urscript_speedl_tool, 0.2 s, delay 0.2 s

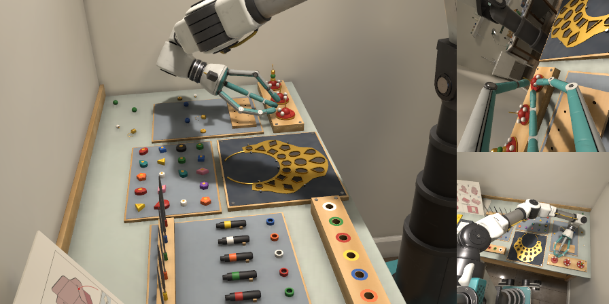R 95 605 1211, 90 37 -23, -36 93 9, 19, tips 0 -16 200, 15 7 200, -13 9 200. Base. Camera 658, -2 53 85, 100 4 0

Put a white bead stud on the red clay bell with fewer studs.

speedl(in_tool([0.000, 0.000, 0.000, 0.00, 0.00, 0.00]), a=5)
rq_move(223)
set_thumb([0.000, 0.000, 0.000])
set_index([0.000, 0.000, 0.000])
set_middle([0.000, 0.000, 0.000])
set_base([0.000, 0.000, 0.00])
